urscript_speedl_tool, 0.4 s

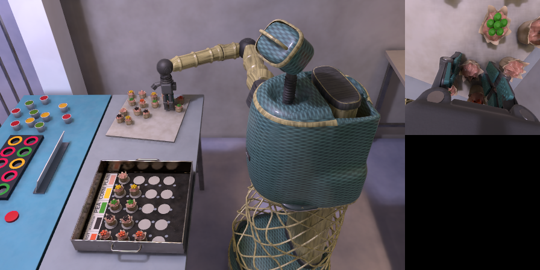R -249 1221 1700, -1 100 0, -1 0 100, 55. Base. Camera 1261, -3 65 76, 100 5 0

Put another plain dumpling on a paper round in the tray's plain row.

speedl(in_tool([-0.001, 0.000, -0.003, 0.00, 0.00, 0.00]), a=5)
rq_move(154)
set_base([0.000, 0.000, 0.000])
